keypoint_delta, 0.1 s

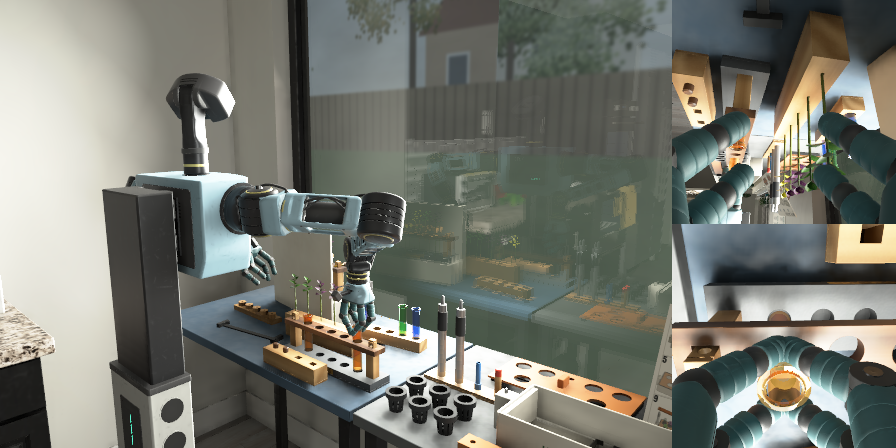R 47 530 1356, -2 100 4, -71 -4 70, 0, tips 19 -3 130, 19 4 130, -19 4 130, -19 -3 130. L -240 472 1684, 57 74 -35, 52 0 85, 39, tips 19 28 131, 19 -28 131, -19 -27 131, -19 27 131. Base. Camera 673, 0 18 98, 100 2 0

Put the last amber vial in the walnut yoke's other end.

R500513499500501502500501502t500506497i500489494m500489494r500512494 L500500500500500500500500500t500500501i500501500m500500500r500500500 B500500500
